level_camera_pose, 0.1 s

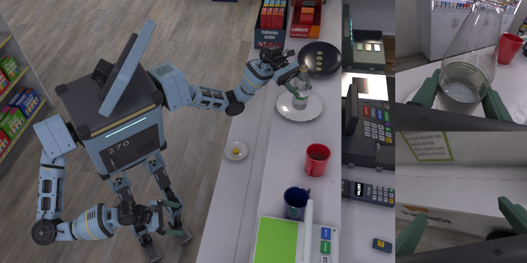R -212 1310 707, 84 53 13, 14 1 -99, 110. L 315 1041 1102, 52 30 -80, -84 1 -54, 56. Camera 1469, -8 75 66, 99 10 0
R447828427584553513514501401110 L579760525552530420416501446056

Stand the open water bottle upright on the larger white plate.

L578760527552531420416501446095
